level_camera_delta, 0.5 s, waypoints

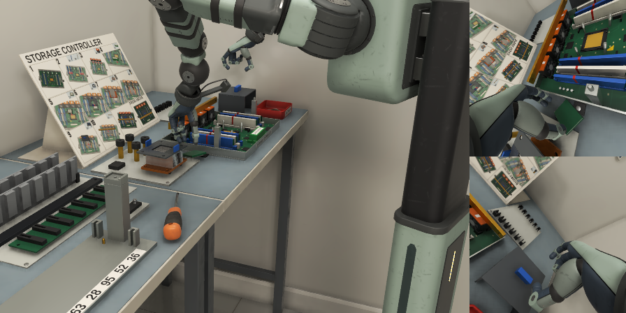R 17 348 1711, 1 100 0, -94 1 35, 34, tips 13 7 93, 13 72 94, 5 36 62, -8 34 55. L -107 438 1266, 17 98 -11, 62 -20 -76, 48, tips 13 -11 105, 20 -73 106, 5 -72 105, -8 -34 53. Base. Camera 481, 1 36 93, 100 -2 0

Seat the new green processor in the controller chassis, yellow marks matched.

R500499499500500500500t500500500i500500500m500500500r500500499 L500499499500500500511t500508500i500497499m500497500r500500502 B500500500
